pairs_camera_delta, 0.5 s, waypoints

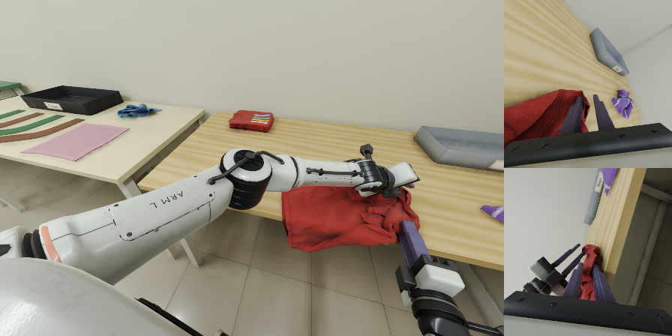R 410 165 456, 39 -53 76, 9 84 54, 24. L 479 59 544, 83 16 54, 54 -46 -70, 26. Base. Head 24 40. Camera 449, 0 -77 -64

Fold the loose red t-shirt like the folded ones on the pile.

R: position x=+0 y=+1 z=+1 rotation rx=-0.2 ry=+0.0 rz=+0.0 grip=+1 | L: position x=+0 y=+2 z=-1
